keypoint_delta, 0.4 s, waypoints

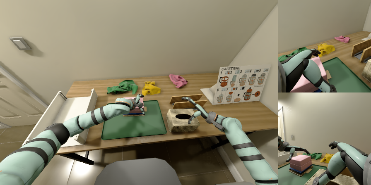R 261 462 295, -89 45 11, -9 -40 91, 81, tips 13 -31 89, 18 110 89, 3 111 91. L 36 503 362, 62 78 2, 3 0 -100, 81, tips 12 31 89, 18 -109 90, 3 -110 91. Base. Head -4 43. Camera 1445, 0 72 69, 100 0 0

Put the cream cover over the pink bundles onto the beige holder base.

R583534509502487471510543487t500500500i500499501m500500500 L591523449529472499530473499t499500500i500500500m500500500 B500500500
